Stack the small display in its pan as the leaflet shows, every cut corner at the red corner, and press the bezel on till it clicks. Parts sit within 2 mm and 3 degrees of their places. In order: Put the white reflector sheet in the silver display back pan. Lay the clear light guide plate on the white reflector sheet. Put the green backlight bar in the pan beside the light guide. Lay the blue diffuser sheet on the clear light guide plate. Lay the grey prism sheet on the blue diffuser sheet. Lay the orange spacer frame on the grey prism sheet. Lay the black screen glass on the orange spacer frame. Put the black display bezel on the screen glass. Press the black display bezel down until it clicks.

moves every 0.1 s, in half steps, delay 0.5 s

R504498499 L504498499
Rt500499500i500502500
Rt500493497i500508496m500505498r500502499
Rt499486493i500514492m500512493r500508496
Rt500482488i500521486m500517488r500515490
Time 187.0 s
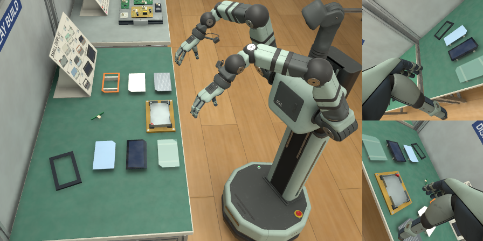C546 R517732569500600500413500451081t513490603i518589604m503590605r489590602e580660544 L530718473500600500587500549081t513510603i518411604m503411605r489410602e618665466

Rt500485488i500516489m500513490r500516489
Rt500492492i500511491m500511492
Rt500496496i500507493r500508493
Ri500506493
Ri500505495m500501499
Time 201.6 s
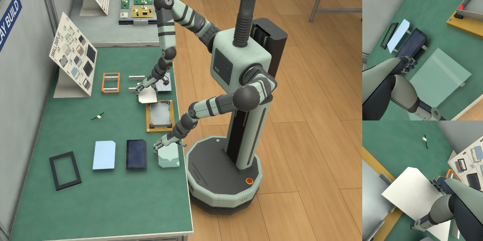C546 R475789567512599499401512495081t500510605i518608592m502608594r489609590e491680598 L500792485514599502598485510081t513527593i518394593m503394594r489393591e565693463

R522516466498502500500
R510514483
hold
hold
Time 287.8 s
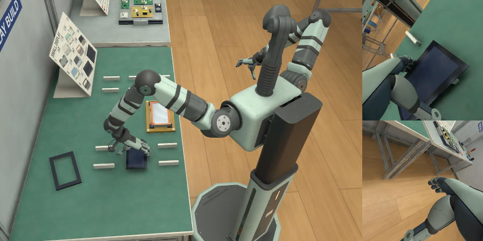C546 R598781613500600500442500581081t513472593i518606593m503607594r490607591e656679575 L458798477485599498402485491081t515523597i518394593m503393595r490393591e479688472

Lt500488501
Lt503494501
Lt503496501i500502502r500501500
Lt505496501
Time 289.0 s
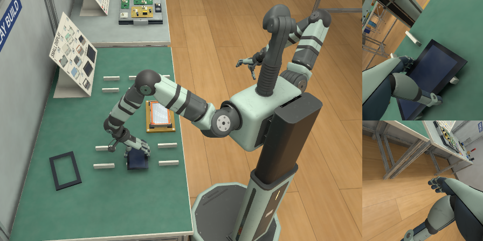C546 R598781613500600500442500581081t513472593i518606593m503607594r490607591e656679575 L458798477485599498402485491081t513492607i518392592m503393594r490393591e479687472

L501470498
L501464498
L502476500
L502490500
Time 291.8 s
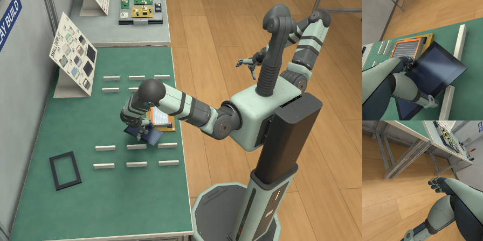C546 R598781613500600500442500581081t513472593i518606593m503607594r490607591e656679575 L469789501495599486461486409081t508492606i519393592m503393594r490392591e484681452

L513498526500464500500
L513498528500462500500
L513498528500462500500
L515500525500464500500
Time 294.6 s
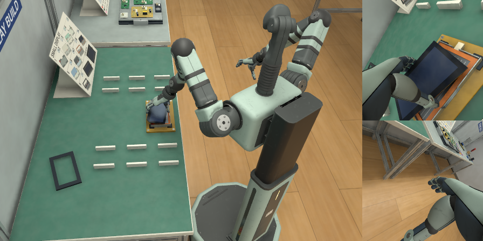C546 R598781613500600500442500581081t513472593i518606593m503607594r490607591e656679575 L488790545515599501599485501081t508492606i519393592m503393594r490392591e510679510

hold
hold
hold
L497500497
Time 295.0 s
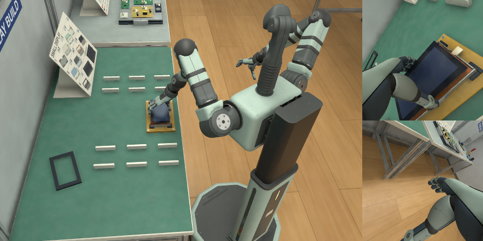C546 R598781613500600500442501581081t513472593i518606593m503607594r490607591e656679575 L489793547514599503598486512081t508492606i519393592m503393594r490392591e512682514

hold
L497498497
hold
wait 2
L502504500502500500500
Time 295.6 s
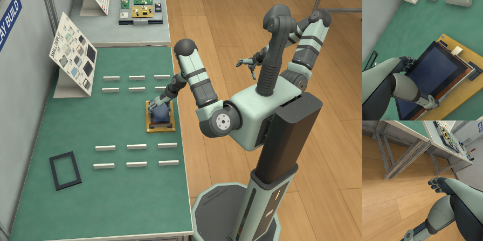C546 R598781613500600500442500581081t513472593i518606593m503607594r490607591e656679575 L489793547514599503598486512081t508492606i519393592m503393594r490392591e512682514

L504508501
L504506501
L502504501
L502504500
L500504498
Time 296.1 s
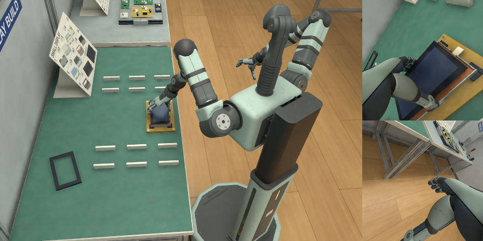C546 R598781613500600500442500581081t513472593i518606593m503607594r490607591e656679575 L489793547514599503598486512081t508492606i519393592m503393594r490392591e511682514

L499506496502500500500
L500506498
L501504498
hold
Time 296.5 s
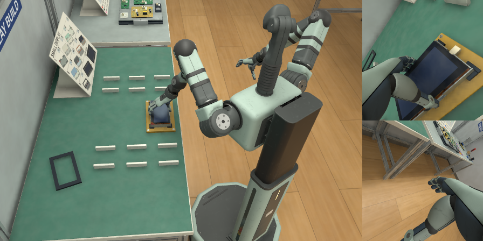C546 R598781613500600500442500581081t513472593i518606593m503607594r490607591e656679575 L489794548514599504598486512081t508492606i519393592m503393594r490392591e512684515

hold
hold
hold
hold
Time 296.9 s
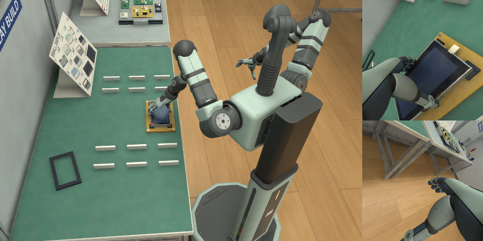C546 R598781613500600500442500581081t513472593i518606593m503607594r490607591e656679575 L489796548514599504598485512081t507492606i519393592m503392594r490392591e511684516

hold
L501500498
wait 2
Lt502498501i500501501
Lt500501500i500501500m500501500r500501500
Li500500499m500499500r500499499
Li500499499m500499499
Lt500501500i500498499m500498499r500498499
Li500498499m500498498r500498499
Lt500506498i500498498m500498497r500498498
Lt502519494i499499499m500499498
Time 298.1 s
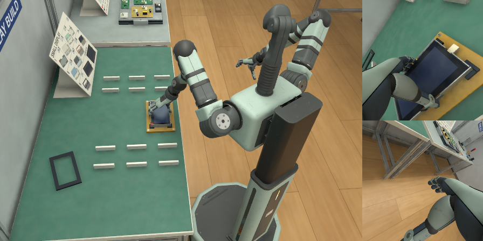C546 R598781613500600500442500581081t513472593i518606593m503607594r490607591e656679575 L490796548514599504598485512081t508493607i519392592m503392594r490392590e511685516

Lt502525490
Lt502526489
Lt503518491i499501500
Lt503511494
L497498497
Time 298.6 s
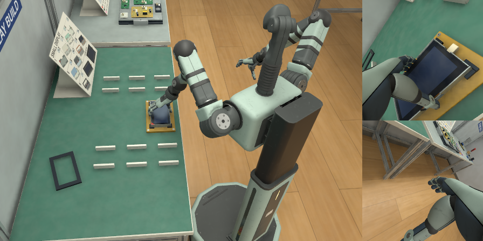C546 R598781613500600500442500581081t513472593i518606593m503607594r490607591e656679575 L490796548514599504598485512081t508496606i519390590m503389591r490389588e511685516

L493498496
L491496496
L493492498m500501501
L495484497i500501501m500502501r500501501
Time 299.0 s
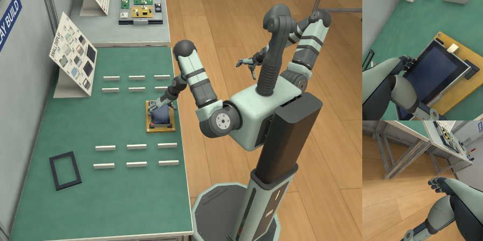C546 R598781613500600500442500581081t513472593i518606593m503607594r490607591e656679575 L490796548514599504598485512081t511524595i518390590m503389591r489389587e511685516

L499474496i500502502m500502502r500502502
L501466498m500503503r500503502
L501464498i500503503m500503503r500503502
L499470496r500502502
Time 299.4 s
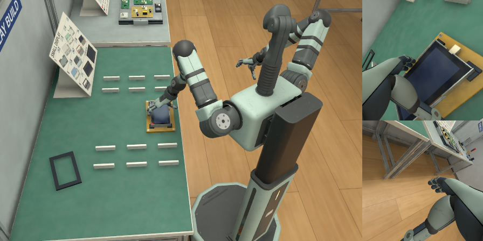C546 R598781613500600500442500581081t513472593i518606593m503607594r490607591e656679575 L488795548514599504598485512081t513527593i518390589m503389591r489389587e511684515

hold
hold
L500500498
hold
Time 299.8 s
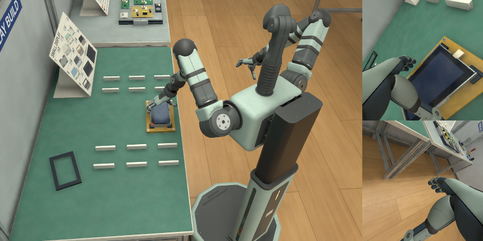C546 R598781613500600500442500581081t513472593i518606593m503607594r490607591e656679575 L488790548514599505598485512081t513527593i517392591m503392593r490391589e512679512

Li500501501m500501500
Lt500497503i499504504m500513503r500508504
Lt500492507i497510508m500548498r499535507
Lt500487509i496515509m501561481r501566487
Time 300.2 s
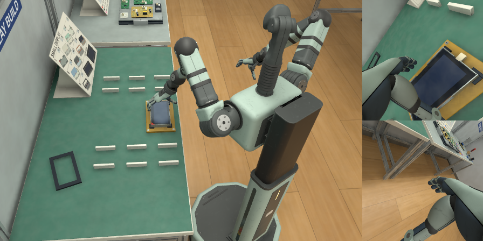C546 R598781613500600500442501581081t513472593i518606593m503607594r490607591e656679575 L488787548514599504598485512081t513527593i517394593m503393594r490393591e512678511

Lt500486507i496514507m502553465r502563466
Li498509504r501538459
Lt500495502r500512476
Lr501502492
Lr500500496
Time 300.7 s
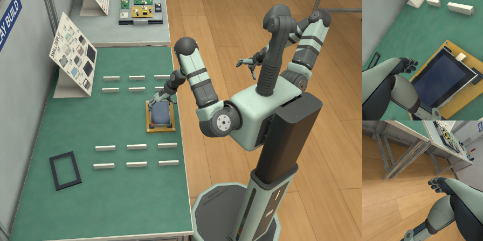C546 R598781613500600500442500581081t513472593i518606593m503607594r490607591e656679575 L488787548514599504598485512081t513522598i516399598m503424597r489414598e512678511

L492496492t500492501i500503501
L480492478500498502500t500489497i500506501
L464492462499496502500t500489495i500509498
L447494445499494502500t500490490i500510493
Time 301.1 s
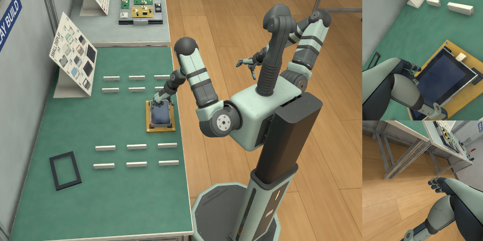C546 R598781613500600500442500581081t513472593i518606593m503607594r490607591e656679575 L488787548514599504598485512062t513511603i513411604m505463563r491466559e512678511

L434496434499494502500t500491489i500510489
L426498428499494502500t500490492i500510489
L423500424499492504500t500489495i500510493
L423500424499492504500t501490498i501510497
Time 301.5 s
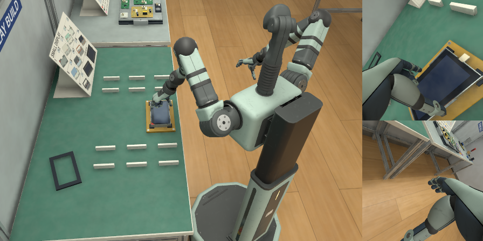C546 R598781613500600500442500581081t513472593i518606593m503607594r490607591e656679575 L485786545513599504598486513050t513502603i513416605m505463563r491466556e510677508

L425500424499492504500t500498499i500501499
L423498424499492504500t500498499i500503499m500500498r500500498
L424498426499492504500t500501500i500503500m500500499r501500500
L424500426499494502500t500498500
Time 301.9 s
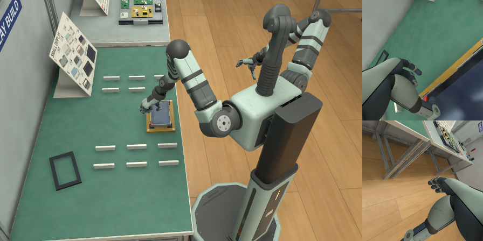C546 R598781613500600500442500581081t513472593i518606593m503607594r490607591e656679575 L470785531511599504598488518031t513490592i513430593m505463563r491466556e501676499

L423500424499494502500t500498500i500503500m500500501r500500501
L424500426499492504500t500499499i500502499
L424500426499492504500t500498499i500503499m500500498r500500498
L426498426499492504500t500499500i500501500m500501500r500501500
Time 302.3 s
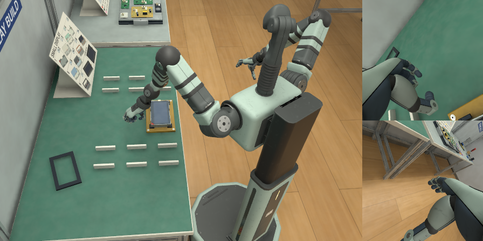C546 R598781613500600500442500581081t513472593i518606593m503607594r490607591e656679575 L453785515508600503597492524023t513484590i513436591m505463562r491466555e493676488

L426498426497492505500i500502500m500500499r500501500
L424500426497492505500i500499501m500500501r500500501
L424500426499494504500i500499500
L426500426499494504500
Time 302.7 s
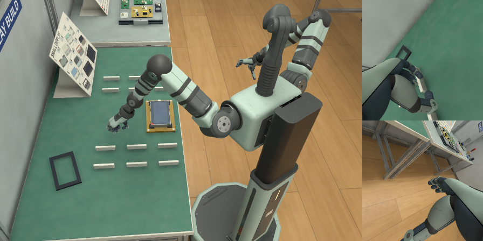C546 R598781613500600500442500581081t513472593i518606593m503607594r490607591e656679575 L436786499506600502596494529019t513483590i514440591m505463562r492466555e487679478

L426504426497492505500
L426512426497492503500
L436526436499494502500
L453546452499496504500
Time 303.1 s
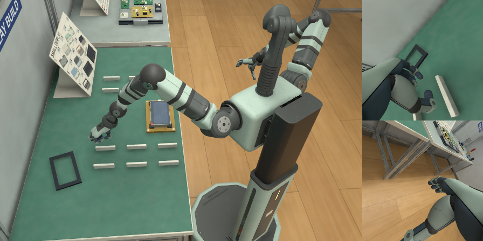C546 R598781613500600500442500581081t513472593i518606593m503607594r490607591e656679575 L419786484503600501594497534017t513481590i514441591m505463562r492467555e482684470

L472554472
L489546490500498502500
L500528498
L504510501
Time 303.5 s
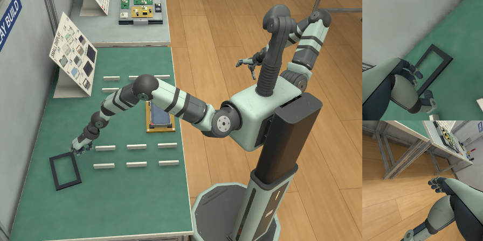C546 R598780613500600500442500581081t513472593i518606593m503607594r490607591e656679575 L402788468501600499592500539018t513481590i514440591m505463562r492466555e476693466

L504500499
hold
hold
hold
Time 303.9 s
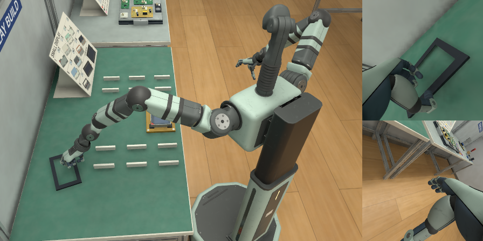C546 R598780613500600500442500581081t513472593i518606593m503607594r490607591e656679575 L397798463500600499591501541018t513481590i514440591m505463562r492466555e472702466

hold
L502496501
hold
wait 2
L503506497498500500500
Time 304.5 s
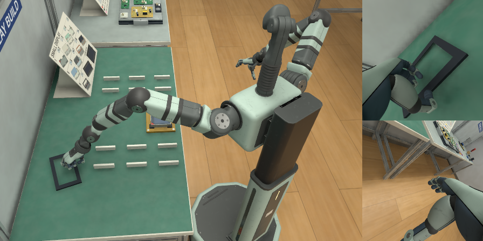C546 R598780613500600500442500581081t513472593i518606593m503607594r490607591e656679575 L397799463499600499591501541018t513481590i514440591m505463562r492466555e472702466

L505512497
L505514497499500502500
L503514497
L504512499
L502508500
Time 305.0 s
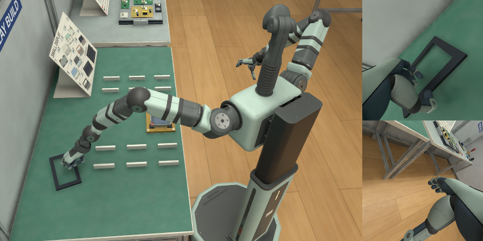C546 R598780613500600500442500581081t513472593i518606593m503607594r490607591e656679575 L397799463499600499591501541018t513481590i514440591m505463562r492466555e472703467

hold
hold
hold
Lt501497500i500503500
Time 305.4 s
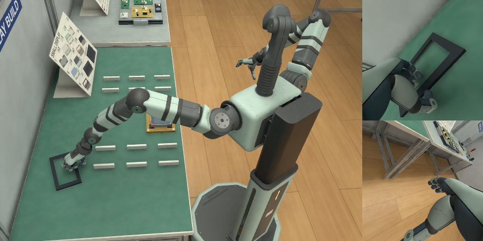C546 R598780613500600500442500581081t513472593i518606593m503607594r490607591e656679575 L397802462498600498591502541018t513481590i514440591m505463562r492466555e471705467

Lt501495500i500504500
Li500504500
Li501504500
Lt500498500i500504500
Li500504500
Lt500498500i500504500
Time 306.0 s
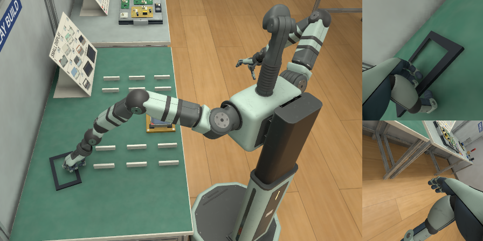C546 R598780613500600500442500581081t513472593i518606593m503607594r490607591e656679575 L397803463498600498591502541016t514480590i514441591m505463562r492466555e471705467

Lt500497500i500504500
Li500504500
Lt500501500
Lt500499499i500502499
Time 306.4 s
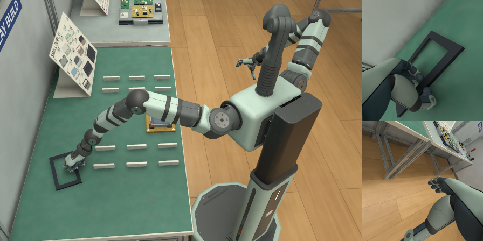C546 R598780613500600500442500581081t513472593i518606593m503607594r490607591e656679575 L397803463498600498591502541009t514476590i515446591m505463562r492466555e471705467

Lt501496498i501503498m500500498r500500498
Lt501494497i501505497m500500497
Lr500500497
Lt501494498i501506498m500500497
Lr500500498
Lm500500497r500500498
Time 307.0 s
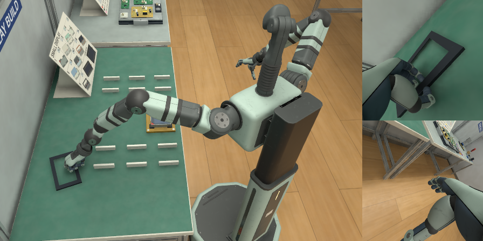C546 R598780613500600500442500581081t513472593i518606593m503607594r490607591e656679575 L397803463498600498591502541005t515474590i515450591m505463560r492466554e471705467

Lr500500498
hold
L502494500m500500498r500500498
L502490500
L502482500
L502474500m500499498r500499498
L502468500
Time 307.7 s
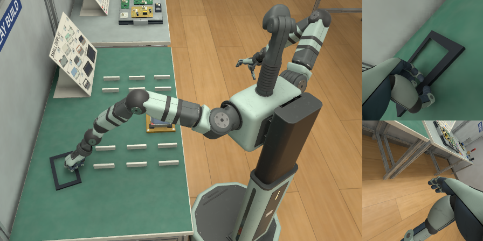C546 R598780613500600500442500581081t513472593i518606593m503607594r490607591e656679575 L397803463498600498591502541005t515474590i516451591m505463556r492466550e471705467

L504468499
L502474500
L502486500r500499499
hold
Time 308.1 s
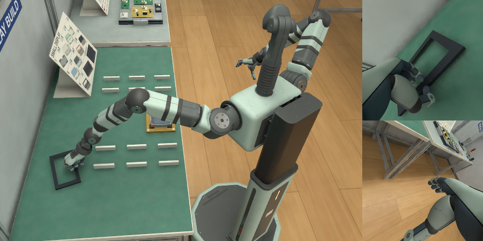C546 R598780613500600500442500581081t513472593i518606593m503607594r490607591e656679575 L397800463498600498591502541005t515474590i515451591m505463554r492466549e472703467

hold
L507482504
L517466512500502500500
L541468531500504500500e519460501
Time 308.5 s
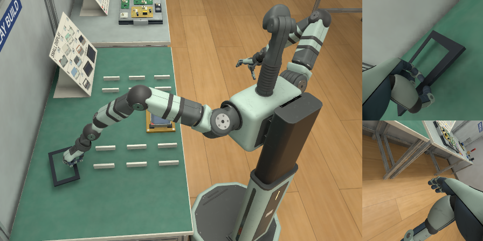C546 R598780613500600500442500581081t513472593i518606593m503607594r490607591e656679575 L397795463498600498591502541005t515474590i515451591m505462553r492465547e473699466

L565478552500506500500e521458511
L576488563498506500500e522460523
L581494568498506500500e522466532
L582498570500508500500e521472536
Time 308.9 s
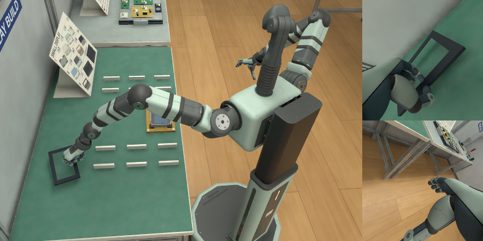C546 R598780613500600500442501581081t513472593i518606593m503607594r490607591e656679575 L399792464498600498591502541005t515474590i515451591m505462553r492464547e474696466

L583498568500508500500
L583498568500506500500
L583498566500506500500
L583500568500508500500
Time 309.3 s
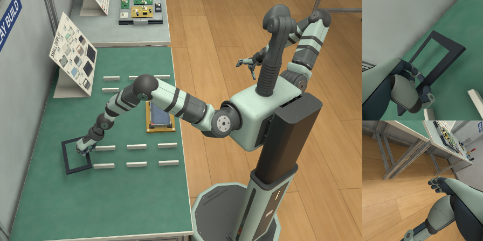C546 R598781613500600500442500581081t513472593i518606593m503607594r490607591e656679575 L414789477498600497593503536005t515474590i515451591m505462553r492464547e479687470

L581500568500508500500
L581498566498506500500
L581498566498506500500
L581500566500508500500
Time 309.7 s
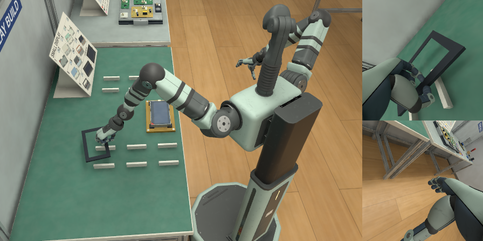C546 R598781613500600500442500581081t513472593i518606593m503607594r490607591e656679575 L432789492497600498595503531005t515474590i515451591m505462553r492464547e485682479

L581500566500508500500
L581498568500508500500
L581498566500506500500
L581500566500506500500
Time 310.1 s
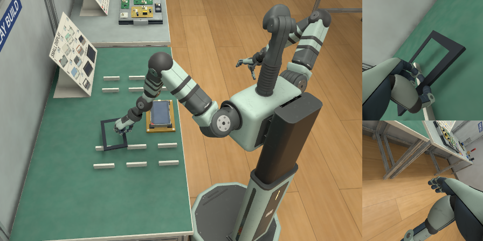C546 R598781613500600500442500581081t513472593i518606593m503607594r490607591e656679575 L450789507497600497597504526005t515474590i515451591m505462553r492464547e492680492

L581500566500508500500
L581500568498508500500
L579500567500508500500e552514543
L573502560500506500500
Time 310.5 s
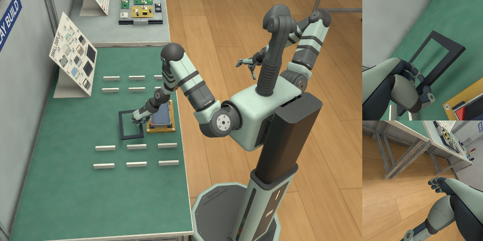C546 R598781613500600500442500581081t513472593i518606593m503607594r490607591e656679575 L467789522496600498598504520005t515474590i515451591m505462553r492464547e503680505

L563506552500506500500
L544512536
L526516520
L510510506502502500500
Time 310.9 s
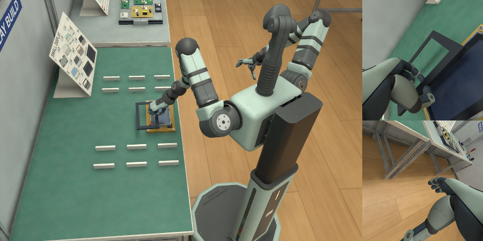C546 R598781613500600500442500581081t513472593i518606593m503607594r490607591e656679575 L485789537496600497599505514005t515474590i515451591m505462553r492464547e516681516

hold
hold
L500498498500500500500
hold
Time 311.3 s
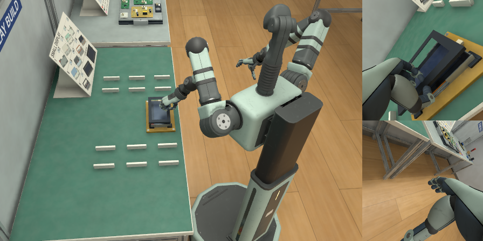C546 R598781613500600500442500581081t513472593i518606593m503607594r490607591e656679575 L496792545496600497599505512005t515474590i515451591m505462553r492464547e523685521

L500500498
L498506499
L498510499498498500500
L500510498e494516508
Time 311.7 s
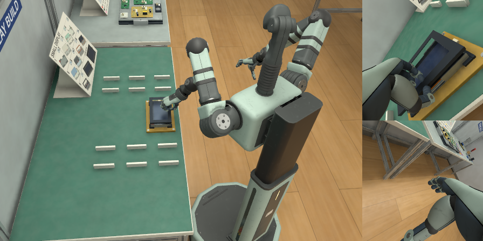C546 R598781613500600500442500581081t513472593i518606593m503607594r490607591e656679575 L496792546496600498599504511005t515474590i515451591m505462553r492464547e523685522

L500508498e487516505
Le484512502
L500502498
L500500498501500498500
